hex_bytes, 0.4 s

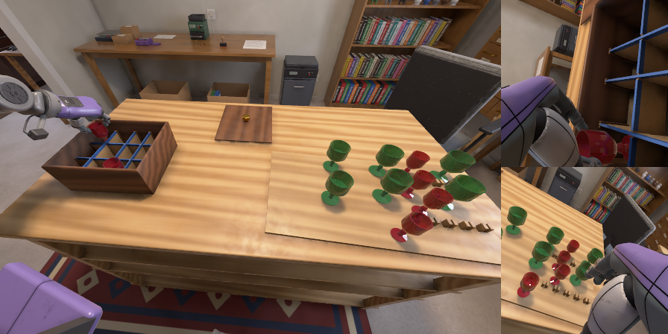R 404 167 39, 0 100 0, 34 0 94, 96, tips 15 -12 123, 21 106 124, 4 106 125, -13 107 122. L -492 348 488, -37 85 36, -68 1 -73, 22, tips 14 -21 124, 15 -70 126, 6 -45 63, -10 -43 56. Base. Head 20 48. Camera 457, 0 74 67, 100 0 0

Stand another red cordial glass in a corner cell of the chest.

80080080080080080000080080080080080080080080080080080080086F8098BE800800800EF6800800800800800800800800800800800800800800800800800
